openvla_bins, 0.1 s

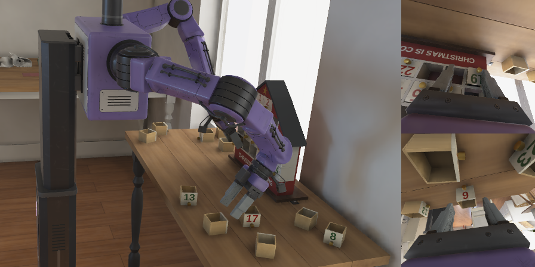R 87 212 1400, -61 79 7, 33 34 -88, 66. L 130 29 1853, 46 75 48, -35 -34 87, 63. Base. Camera 1505, 9 -94 -33

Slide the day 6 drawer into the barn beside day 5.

128 128 128 128 128 128 180 129 128 129 128 128 128 172 128 128 128
